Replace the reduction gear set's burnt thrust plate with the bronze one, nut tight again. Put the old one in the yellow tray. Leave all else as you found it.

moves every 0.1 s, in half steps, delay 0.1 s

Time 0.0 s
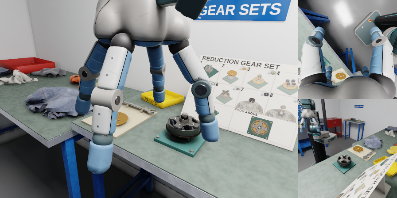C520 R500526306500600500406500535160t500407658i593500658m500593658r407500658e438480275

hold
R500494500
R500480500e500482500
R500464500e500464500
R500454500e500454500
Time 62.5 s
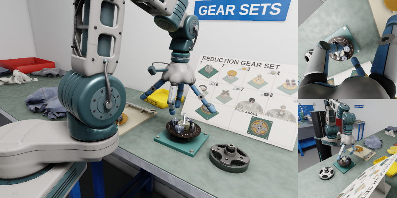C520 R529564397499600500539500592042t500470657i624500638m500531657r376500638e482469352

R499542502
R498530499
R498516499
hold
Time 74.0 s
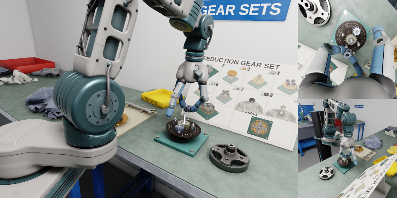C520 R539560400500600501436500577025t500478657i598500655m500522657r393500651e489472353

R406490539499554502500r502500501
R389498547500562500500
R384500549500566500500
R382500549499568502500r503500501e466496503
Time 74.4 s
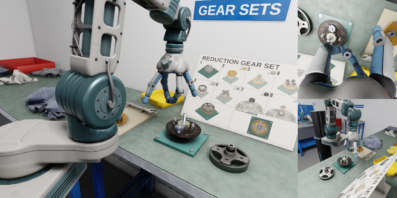C520 R521556408501600501468500595025t500478657i598500656m500522657r396500653e480469352

R382500549499568502500e473498506
R382500549501568503500r503500501
R384504549501568503500m500485493r504500502
R389516547501564503500
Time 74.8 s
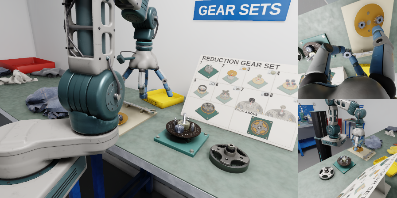C520 R497556418501600500517500599025t500478657i598500656m500522657r399500654e473468353

R401534541501556503500
R427558531499542502500
R454576519499526502500
R481570509501512503500
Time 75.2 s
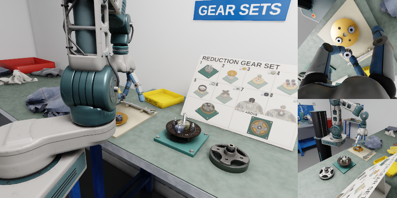C520 R476563426501600500555500584025t500478657i598500656m500522657r402500656e469468361

R495552502
R500526500
R500508500
hold
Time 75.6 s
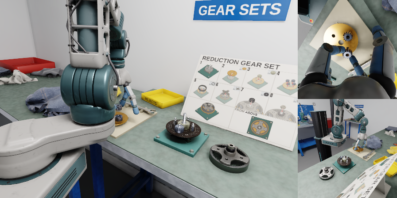C520 R473575427500600500559500581025t500478657i598500656m500522657r402500656e469468368

hold
hold
R502510501500498500500
R504520502500496500500
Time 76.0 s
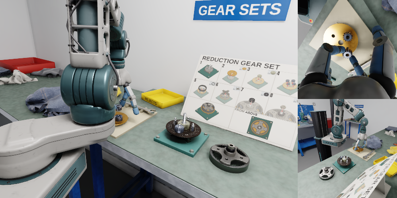C520 R473575427500600500559500581025t500478657i598500656m500522657r402500656e469468368

R502524501
R500520500
R500516500
R500514500t500507497m500489495
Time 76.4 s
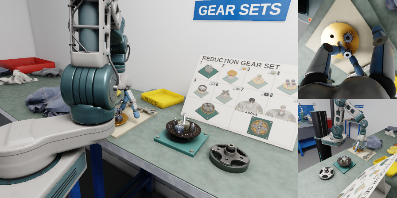C520 R474579427500600500558500582025t500478657i598500656m500522657r402500656e469469371

Rt500502499m500496498
R500502500t500499500m500501500
Rt500497500m500503500
Rt500495500m500505500
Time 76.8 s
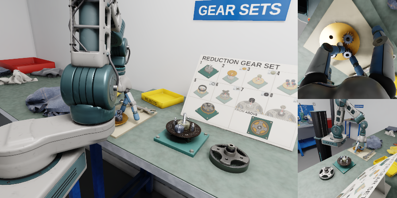C520 R474581427500600500558500582027t500477657i598500656m500523657r402500656e469469373

Rt500494500i513500493m500506500r487500493
Ri517500490m500504500r483500490
Ri521500486r483500490
Rr487500490
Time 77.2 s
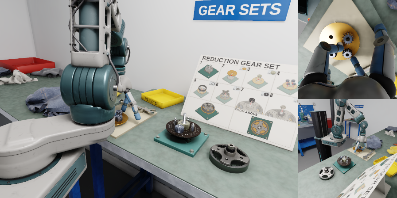C520 R474581427500600500558500582039t500471657i606500651m500529657r393500651e469469373

Ri511500492r489500491
Ri506500495
Ri504500496r495500495
hold
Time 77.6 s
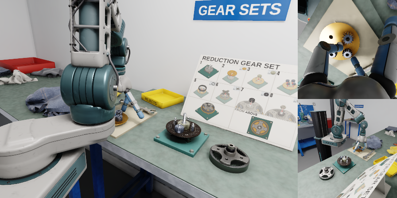C520 R474581427500600500558500582040t500470657i622500640m500529657r379500641e469469373

hold
R500482500
R501458498
R504430495500502500500
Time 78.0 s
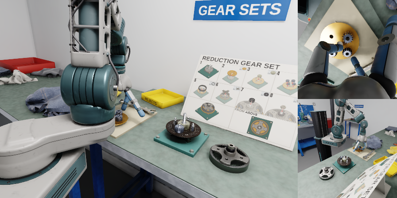C520 R474579427500600500558500582040t500470657i624500638m500529657r376500639e469469372

R513410490500508500500t500499500m500501500
R535412476498524499500
R556426457498538499500
R575452444500550500500e507502440
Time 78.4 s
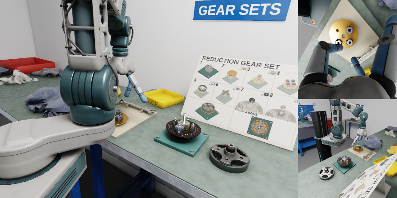C520 R479561424500600500567500575041t500470657i624500638m500530657r376500639e468468360

R587476438500558500500
R591492433497562501500
R590498435497562501500
R588500434498560499500
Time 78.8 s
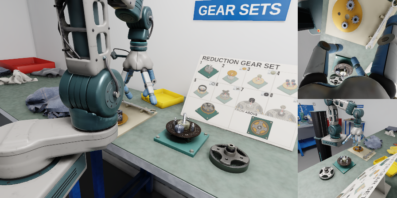C520 R497556411499600500591500541042t500469657i624500638m500530657r376500639e469468349

R589500432501560498500
R591500433501560498500
R590502435498560499500
R587506438498558499500
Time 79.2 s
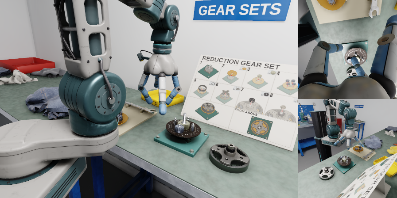C520 R516556396500600501600500497042t500469657i624500638m500530657r376500639e470468345

R578514443498552499500e530500500
R553538458501538498500
R529560478501522498500
R510564493
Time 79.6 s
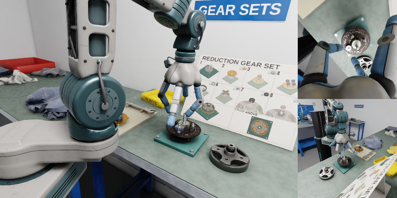C520 R530562386499600500593501464042t500469657i624500638m500530657r376500639e476468346

R502556501
R500542500
R500530500t500505500m500496500
R497516501
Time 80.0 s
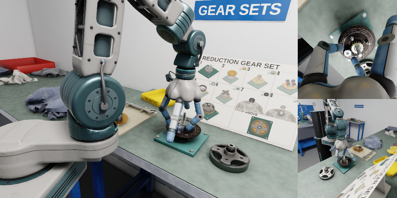C520 R531573385500600500593500463042t500470657i624500638m500530657r376500638e481469350

Rm500496500
R500500500t500505500m500496500
Rt500505500m500496500
Rt500505500m500496500
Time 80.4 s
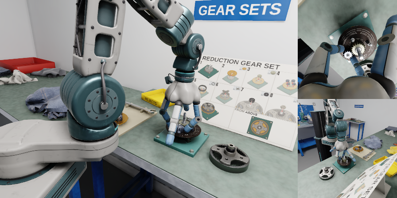C520 R531574385500600500593500463030t500476657i624500638m500525657r376500638e482469350

Rt500499500m500498500
Rt500503498m500494497
Rt500507496i497500503m500489494r503500503
Rt500511495i493500506m500485493r507500506
Ri493500506r507500506
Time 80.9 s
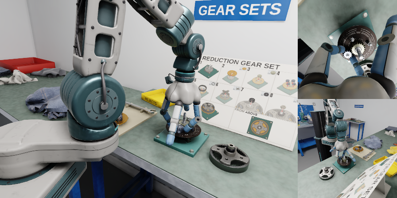C520 R531574385500600500593500463027t500478657i623500639m500523657r377500639e482469350

Rt500509496i493500506r507500506
Ri493500505r507500505
Ri493500505r507500505
Ri493500505r507500505
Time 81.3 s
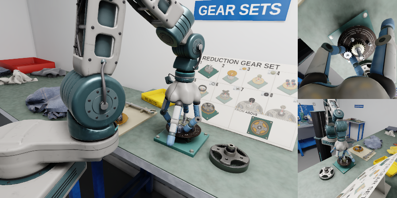C520 R531574386500600500593500463025t500479656i615500646m500523657r385500646e482469350

Ri493500505r507500505
R500490500i493500504r506500504
R500474500i497500502r502500501
R500454500
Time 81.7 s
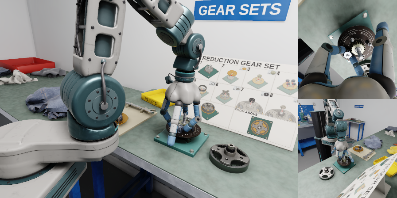C520 R531574386500600500593500463025t500479656i607500652m500523657r393500652e482469350

R498434499i498500501r500500499
R489430504500494500500i499500500r503500501
R473440512500486500500r505500503
R447460525497470501500i498500501r507500504e468500477
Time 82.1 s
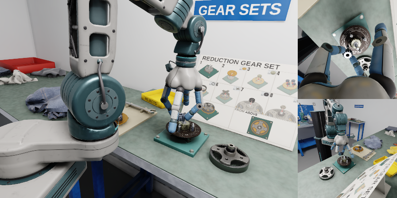C520 R530562386500600501593500464025t500479656i604500653m500523657r395500652e476468346

R418482536497454501500i496500502r506500503e467500475
R396496542500442500500i495500502r503500501
R385500548502436501500
R382500549499432502500i497500501r501500500
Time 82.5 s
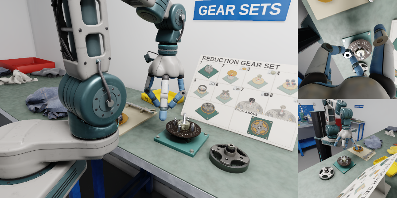C520 R514556392501600500600499494025t500479656i601500654m500523657r401500655e468468341

R384500549499432502500
R382500550499432502500
R382500550499432502500
R387510548499436502500
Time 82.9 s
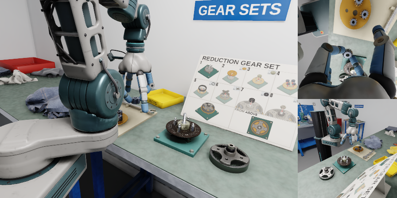C520 R490556403501600500591499542025t500479656i599500655m500523657r402500655e466470338

R395526545501440503500e519496537
R413546538501450503500e521488551
R439570524499466502500e518486563
R466576513501482503500e511490559
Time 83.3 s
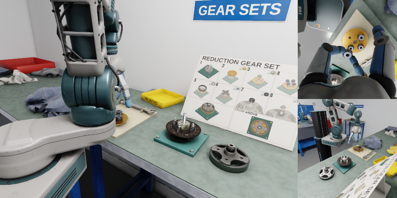C520 R468561412501600500564500577025t500479656i599500655m500523657r402500655e469469345

R487562505501492503500e505496544
R497538501
R502516501
R502504501
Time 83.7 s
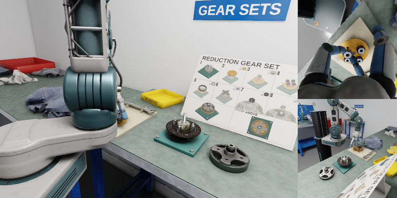C520 R463574413500600499557500582025t500479656i599500655m500523657r402500655e471468355

hold
hold
R502510501500502500500
R502520501500504500500
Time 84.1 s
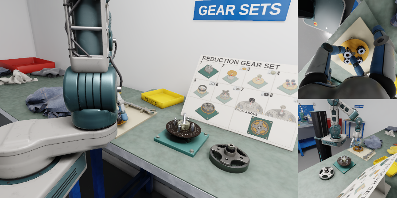C520 R463575413500600500557500582025t500479656i599500655m500523657r402500655e471468355

R500522500
R500520500
R500518500
R500516500t500506498i499500501m500489495
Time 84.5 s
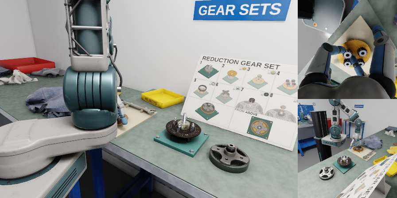C520 R464579413500600500559500581025t500479656i599500655m500523657r402500655e470468358

Rt500502499i499500500m500496498
Rt500499500i501500500m500501500
Rt500497500i501500500m500503500
Rt500496500m500504500
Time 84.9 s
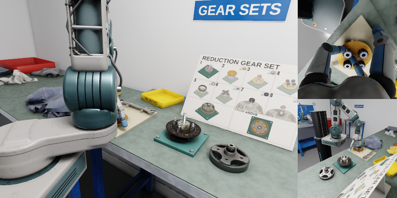C520 R464581414500600500559500581027t500478657i598500655m500524657r402500655e470468360

R500500500
Rt500497500i508500495r491500496
Rt500497500i513500492m500502500r485500492
Ri515500491r485500491
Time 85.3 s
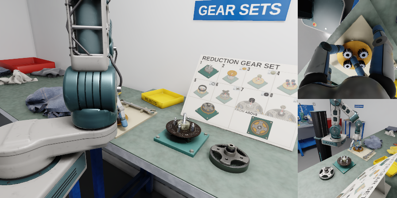C520 R464581413500600500559500581035t500474657i600500655m500527657r401500655e470468360

Rt500498501i516500489r483500488
Ri513500490r487500490
Rm500501501r490500492
Ri505500495
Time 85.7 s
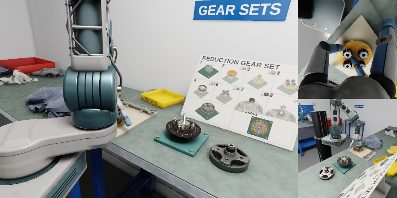C520 R464581414500600500559500581039t500471658i618500643m500529657r382500643e470468360

hold
R500490500
R500474500i501500499r499500499
R503450499500502500500
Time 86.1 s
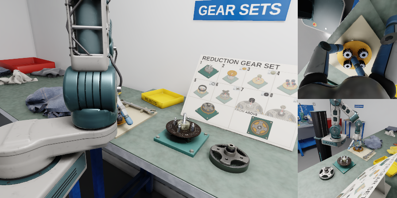C520 R464581413500600500559500581040t500471658i623500638m500530658r377500639e470468359

R507424499500504500500
R522414494500508500500t500494500m500506500e515500441
R545418487500514500500
R571436477500522500500
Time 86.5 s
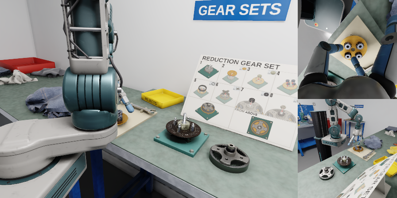C520 R466566413500600500561500579042t500470658i624500638m500530658r376500638e472468349

R587458475500526500500
R598478471498530499500
R603492469498532499500
R602500471498532499500
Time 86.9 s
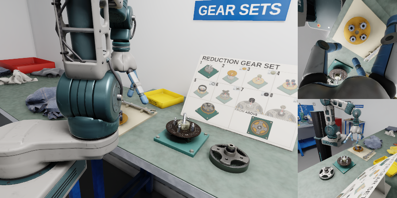C520 R483556408500600500574500567052t500465658i624500638m500535658r376500638e472468340

R601500470500532500500
R601500470501532498500
R601500470499532497500
R601500470499532497500
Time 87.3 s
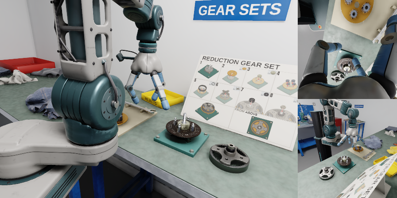C520 R505556401499600500588501548052t500465658i624500638m500536658r376500638e474468341

R602500471501530498500
R598506471501530498500
R588514473498528499500
R567532482499522497500
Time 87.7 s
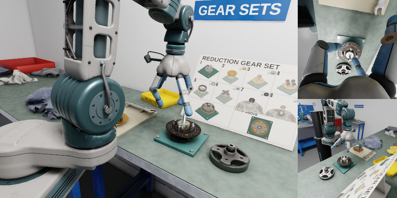C520 R526557395499600500596501526052t500465658i624500638m500536658r376500638e480469345

R539554491501512498500e534512513
R515562496e528510510
R504556500e519508511
R500544500
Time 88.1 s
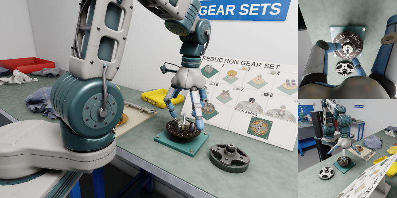C520 R536566392499600500599501516052t500465658i624500638m500536658r376500638e488471348

R499534502
R498522499
hold
hold
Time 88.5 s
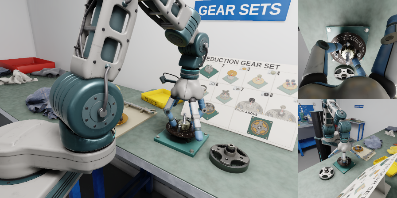C520 R536574392500600500599500516052t500465658i624500638m500536658r376500638e490472350

hold
Rt500506500m500494500
hold
Rt500506500m500494500
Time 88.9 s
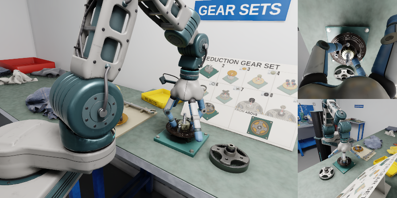C520 R536574392500600500599500516047t500468658i624500638m500533658r376500638e490472350

Rt500506500m500494500
Rt500506500m500499500
Rt500503499i500500501m500494498r501500501
Rt500507496i498500502m500487494r504500504
Rt500510494i494500505m500479490r507500506
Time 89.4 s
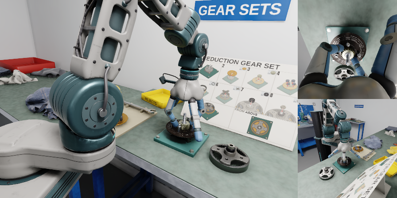C520 R536574392500600500599500516039t500473658i624500638m500531658r376500638e490472350

Rt500512495i493500506m500479491
Rt500512495i493500505r507500505
Ri493500505r507500505
Ri493500505r507500505
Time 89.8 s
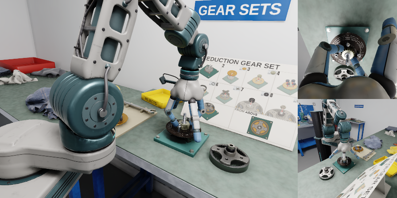C520 R536574392500600500599500516037t500473657i617500644m500529657r384500645e490472350

Ri493500505r507500505
R500496500i493500505r507500505
R500482500i493500504r507500504
R500464500i493500504r507500504
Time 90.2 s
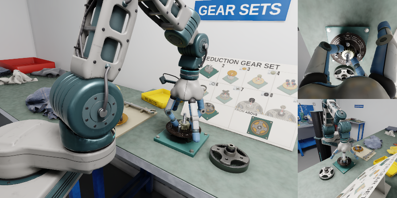C520 R536574392500600500599500516037t500473657i609500650m500529657r392500651e490472350

R500440500i492500504
R497426501r506500503
R491428505i495500503
R476444509
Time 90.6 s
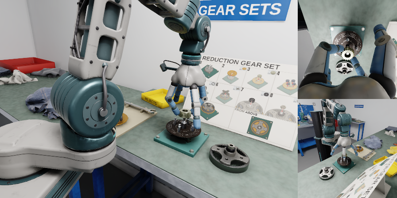C520 R536561392500600500599500516037t500473657i601500654m500529657r399500654e486470347

R446466524i497500502r503500501
R414484536
R392496546500502500500
R382502550e469496491
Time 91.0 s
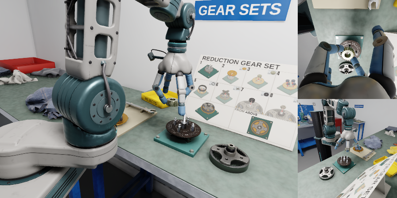C520 R522555398500600500599500516037t500473657i598500656m500529657r403500656e479469345

R379504552
R380504550
R379504552
R379506552499500502500
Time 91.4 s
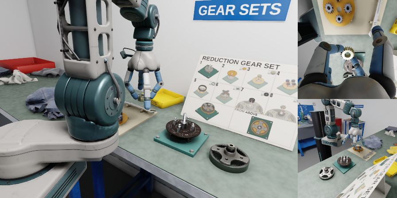C520 R497556409501600500599499515037t500473657i597500656m500529657r403500656e473468344

R385518548
R396534544
R421560535
R448578523
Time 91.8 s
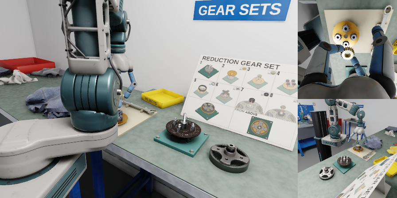C520 R473561418501600500599499515037t500473657i597500656m500529657r403500656e471468350

R474572510
R492552503
R501526498
hold
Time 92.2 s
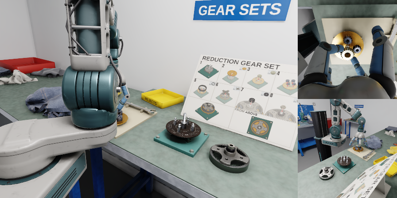C520 R468574420500600500599500515037t500473657i597500656m500529657r403500656e470468361

hold
R500500500
hold
hold
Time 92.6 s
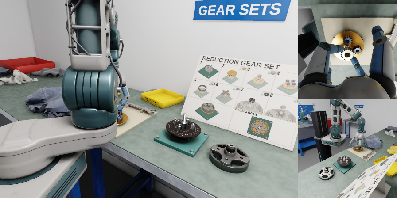C520 R468575420500600500599500515037t500473657i597500656m500529657r403500656e470468361

R502500501500502500500
R502504501500504500500
R502508501
R500510500
R500510500
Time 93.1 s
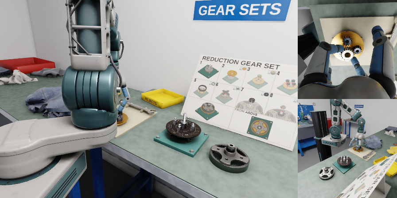C520 R469576421500600500599500514037t500473657i597500656m500529657r403500656e470468362

R500510500
R500510500
R500510500
R500510500
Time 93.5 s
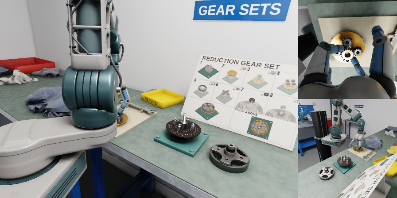C520 R469578421500600500599500514037t500473657i597500656m500529657r403500656e470469364

R500510500
R500510500
R500508500
hold
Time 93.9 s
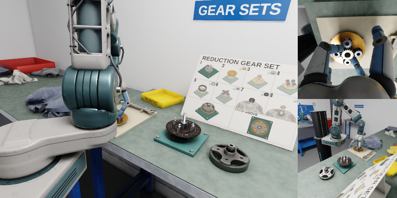C520 R469581421500600500599500513037t500473657i597500656m500529657r403500656e470469366

hold
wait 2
R500500500t500509497m500485494
Rt500503499m500495498
Rt500499500m500501500
